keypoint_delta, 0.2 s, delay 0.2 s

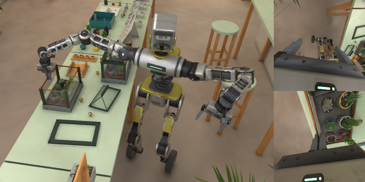R -566 1156 1436, 0 100 0, 99 0 -14, 4. L 376 933 849, -24 97 10, -89 -26 37, 110. Base. Camera 1315, 2 66 75, 100 -4 0

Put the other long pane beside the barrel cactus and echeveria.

R501502500486500502512500499 L500500500 B500500500
